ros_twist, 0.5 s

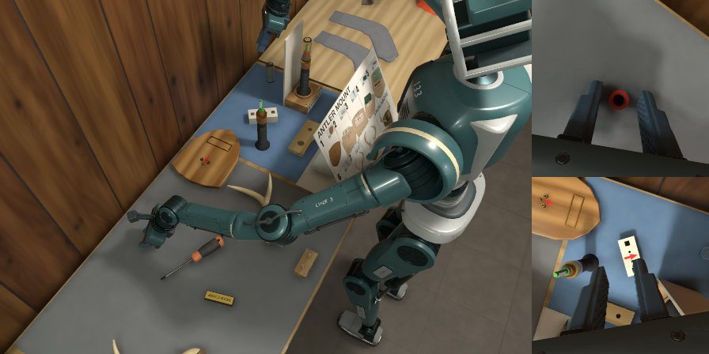R 617 -41 326, 28 22 -93, 61 -79 0, 25. L 621 544 19, 49 28 -83, 49 -87 0, 34. Base. Camera -32 837 1187, 34 -47 -82, -82 -58 -1

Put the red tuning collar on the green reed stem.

right_twist: {linear: {x: 0.000, y: 0.000, z: 0.000}, angular: {x: 0.00, y: 0.00, z: 0.00}}
right_gripper: {position: 0.025}
left_twist: {linear: {x: 0.000, y: 0.000, z: 0.000}, angular: {x: 0.00, y: 0.00, z: 0.00}}
left_gripper: {position: 0.000}
cmd_vel: {linear: {x: 0.000, y: 0.000}, angular: {z: 0.000}}
